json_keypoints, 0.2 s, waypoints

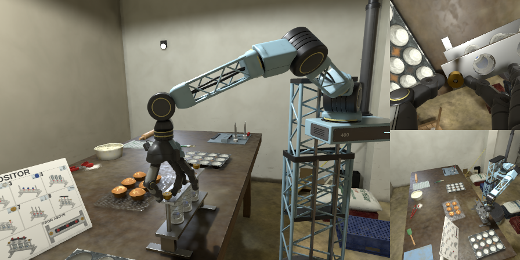R 380 -801 213, 0 0 -100, -62 78 0, 34, tips 0 -31 175, 30 101 174, 0 27 178, -30 97 175. Base. Camera 1142 -776 566, -98 9 -20, 10 99 -3
{"arm": {"points": [380.3, -801.1, 333.2, 396.9, -822.3, 213.1, 363.2, -780.0, 213.2], "thumb": [0.0, -30.5, 175.3], "index": [30.3, 100.9, 174.0], "middle": [0.0, 26.9, 178.1], "ring": [-30.3, 96.5, 175.2]}, "base": [0.0, 0.0, 0.000]}

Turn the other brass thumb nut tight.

{"arm": {"points": [379.2, -800.4, 333.6, 403.0, -814.1, 213.6, 354.9, -786.9, 213.7], "index": [30.3, 119.9, 161.0], "middle": [0.0, 28.4, 178.0], "ring": [-30.3, 113.5, 165.2]}}
